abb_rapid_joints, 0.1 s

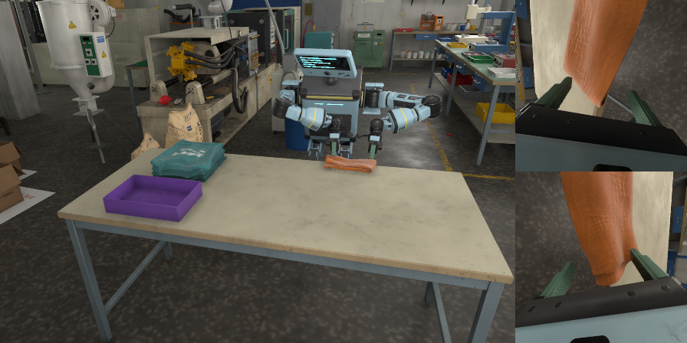R joints 128 2 -108 110 40 -87 25, 513 65 14, 75 7 -66, 66 -1 75, 99. L joints 131 65 -117 137 26 -62 1, 516 253 14, 75 -8 -66, -66 0 -75, 99. Torso joints 299. Base. Camera 2332 165 788, -87 -25 -43, -26 96 -3
T_ROB_R: MoveAbsJ [127.7,2.4,-107.7,109.8,40.4,-86.8,24.8], vmax, fine, tool0;
T_ROB_R: g_MoveTo 99.3;
T_ROB_L: MoveAbsJ [131.5,65.0,-116.9,137.0,25.9,-62.2,1.2], vmax, fine, tool0;
T_ROB_L: g_MoveTo 99.4;
Set_torso [299.2];
Set_base [0.0,0.0,0.0];

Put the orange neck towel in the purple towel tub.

T_ROB_R: MoveAbsJ [127.4,2.3,-108.3,110.1,39.0,-87.2,25.8], vmax, fine, tool0;
T_ROB_L: MoveAbsJ [130.4,65.0,-117.0,137.4,23.2,-62.4,2.5], vmax, fine, tool0;
Set_base [0.1,0.0,0.0];
